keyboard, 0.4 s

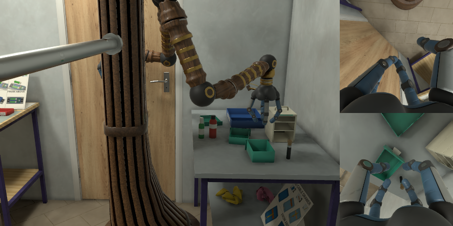R 466 486 1568, 1 100 1, 99 -1 -16, 56, tips 0 -38 179, 37 0 179, 0 38 179, -38 0 179. L -413 420 2162, 0 100 0, -1 0 -100, 150, tips 0 85 178, 8 0 181, 0 -85 179, -4 0 181. Base. Camera 1460, 0 28 96, 100 1 0

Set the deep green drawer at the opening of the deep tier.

R> a19 f51 s23 q5 x1 L> x1
